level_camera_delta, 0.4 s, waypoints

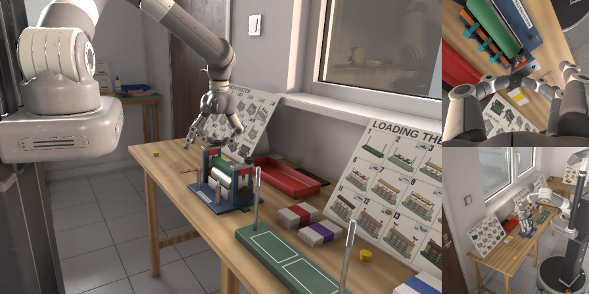R -5 323 987, 0 100 0, -98 0 18, 20, tips 0 -23 157, 30 95 176, 0 20 159, -30 94 176. Base. Camera 463, 0 32 95, 100 -2 0

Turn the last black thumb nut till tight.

R500500500500527500485t500512494i500500500m500478488r500500500 B500500500
